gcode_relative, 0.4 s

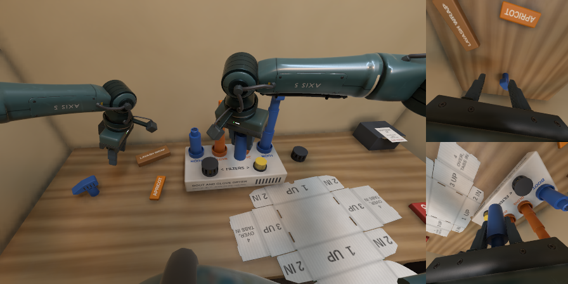R 472 -142 215, 21 -18 -96, 61 79 -1, 33. L 553 223 142, 7 34 -94, -98 19 -1, 50. Base. Head -8 41. Camera 113 -12 542, 75 -11 -66, -14 -99 0

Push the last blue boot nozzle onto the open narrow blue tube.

T1 G91 G1 X68.6 Y64.4 Z20.9 A0.2 B-0.3 C1.7 S26.6
T2 G91 G1 X-12.1 Y46.8 Z-18.3 A-0.2 B0.4 C16.6 S50.3
